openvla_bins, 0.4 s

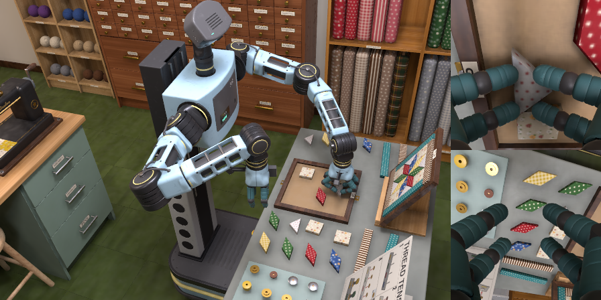R 99 139 1356, 10 76 65, 12 -65 75, 30, tips 19 -23 131, 19 23 131, -19 23 131, -19 -23 131. L 412 147 1674, 9 76 65, -91 -19 36, 10, tips 19 13 109, 19 -13 109, -19 -13 109, -19 13 109. Base. Camera 1250, -10 -76 -64

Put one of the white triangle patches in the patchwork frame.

128 128 128 128 128 128 69 128 128 128 128 128 128 128 128 128 128 128 128 129 133 132 128 128 128 0 128 128 128 128 128 128 128 128 128 128 128 128 128 128 128
